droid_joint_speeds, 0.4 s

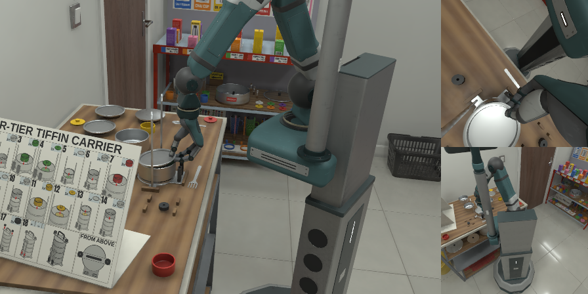R joints -52 16 131 33 -165, 315 288 987, 48 36 -80, -64 -48 -60, 1, tips 15 39 125, 22 54 125, 4 54 125. Torso joints 701. Base. Camera -460 1215 1620, 50 -74 -45, -81 -58 6

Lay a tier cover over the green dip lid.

[0.00, 0.00, 0.00, 0.00, 0.00, 0.77, 0.000, -0.031, 0.002, 0.000, 0.035, 0.001, 0.000, 0.028, 0.001, 0.000, 0.000, 0.000, 0.000]
